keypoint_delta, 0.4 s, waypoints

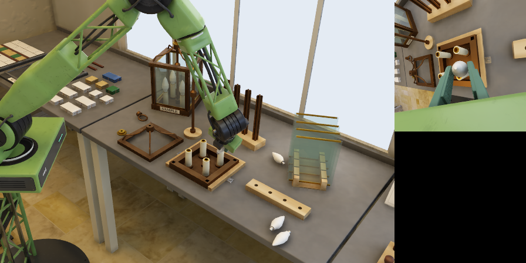R 106 883 1262, 0 79 61, 77 39 -50, 31. Base. Camera 1029, 1 54 84, 100 -2 0

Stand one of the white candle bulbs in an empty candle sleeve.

R438492542472519467485492514 B500500500
